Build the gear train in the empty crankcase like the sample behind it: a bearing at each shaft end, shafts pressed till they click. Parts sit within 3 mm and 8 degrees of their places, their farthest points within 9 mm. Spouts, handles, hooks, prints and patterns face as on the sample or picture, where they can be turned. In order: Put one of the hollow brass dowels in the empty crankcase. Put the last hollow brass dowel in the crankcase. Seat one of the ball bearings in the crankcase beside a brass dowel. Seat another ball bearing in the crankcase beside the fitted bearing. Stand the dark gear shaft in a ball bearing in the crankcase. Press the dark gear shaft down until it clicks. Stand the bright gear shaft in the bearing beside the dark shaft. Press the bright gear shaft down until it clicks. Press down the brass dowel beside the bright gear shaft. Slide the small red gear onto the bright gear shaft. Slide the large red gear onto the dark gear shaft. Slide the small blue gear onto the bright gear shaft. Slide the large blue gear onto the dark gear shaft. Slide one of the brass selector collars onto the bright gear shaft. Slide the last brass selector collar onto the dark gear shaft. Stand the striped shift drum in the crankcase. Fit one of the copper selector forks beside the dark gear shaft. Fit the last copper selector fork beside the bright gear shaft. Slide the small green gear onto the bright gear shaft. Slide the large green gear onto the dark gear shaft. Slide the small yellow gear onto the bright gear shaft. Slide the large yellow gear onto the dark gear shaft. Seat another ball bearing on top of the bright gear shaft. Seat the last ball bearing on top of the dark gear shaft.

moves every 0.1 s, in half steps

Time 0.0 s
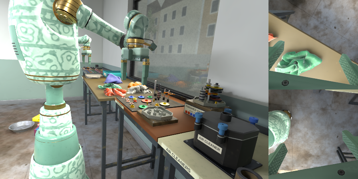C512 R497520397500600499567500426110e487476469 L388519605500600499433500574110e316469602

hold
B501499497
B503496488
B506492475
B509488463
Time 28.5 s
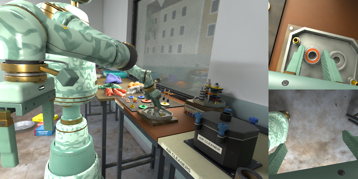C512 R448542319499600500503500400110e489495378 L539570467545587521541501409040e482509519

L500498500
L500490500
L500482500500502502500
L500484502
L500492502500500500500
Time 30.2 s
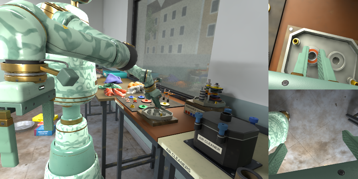C512 R447542319499600500503500400110e489495378 L539569467545587520540501408018e482508519

L500530502
L500538502
L500540502
hold
hold
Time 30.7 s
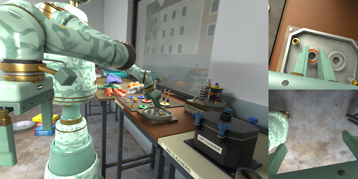C512 R447542319499600500503500400110e489496379 L539569467547586521540500408018e482509518

L500526502
L498510502
L498476502
L494440506e514478522
L478418524498496500500e514476542
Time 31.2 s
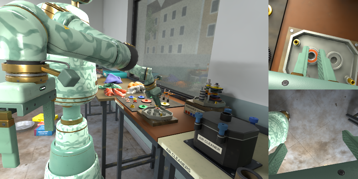C512 R448542319499600500503500400110e489495378 L539564467545587520540501408018e483507521

L460428544500490500500
L446462564500484500500
L437496578500482502500
L431514584502480502500
L429520584502480500526
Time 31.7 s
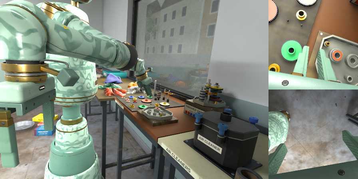C512 R448542319499600500503500400110e489495378 L525555484542587526552500415018e480508539

L429524582502480500500
L427524582502480502500
L427524582502480502500
L429524582500480500500
L429526582500480500500
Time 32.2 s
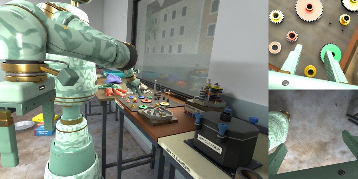C512 R448542319499600500503500400110e489495378 L506561506537587533566500425044e469512559

L429528580502480502500
L440536570502484502500
L452544556502488500500
L472542534
L490534512
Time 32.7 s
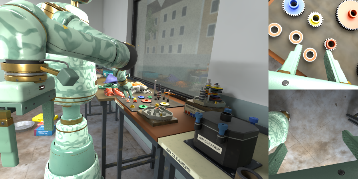C512 R448542319499600500503500400110e489495378 L492571522533587538575500434044e457513571

L498520502
hold
hold
hold
hold
L500504498
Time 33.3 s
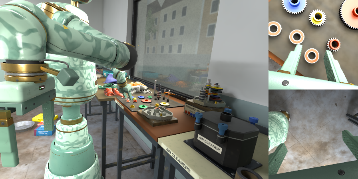C512 R448542319499600500503500400110e489495378 L492574522532587538575501434044e457513571

L498510498
L498514498
L500514500
L500512500
hold
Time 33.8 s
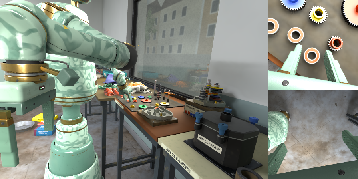C512 R448542319499600500503500400110e489495378 L492577522532587538575501434044e457514570

L498502500
L498500500498498500460
L498500500500498500460
L500500500500500500461
hold
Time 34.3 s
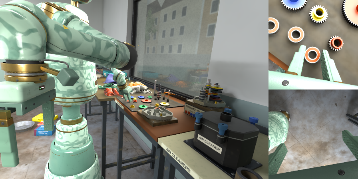C512 R448542319499600500503500400110e489495378 L492577522532587538575501434030e457515570

L500498500
L500486500
L504474496
L520466474500504500500
L540466448500508500500
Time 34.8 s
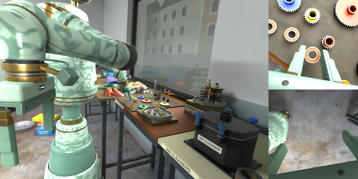C512 R447542319499600500503500400110e489495378 L495572518533587537574500433030e458514569

L554472430500512500500
L563480422500516500500
L563484418500518500500
L565484416500516498500
L565484416498516498500
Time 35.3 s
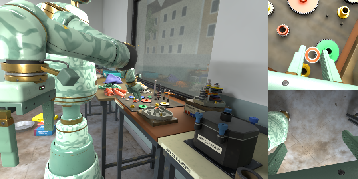C512 R448542319499600500503500400110e489495379 L510568499537587533565501424030e471514551

L565484416498516498500
L565484416498516500500
L565484416498516500500
L565484418498516498500
L565484416500518498500
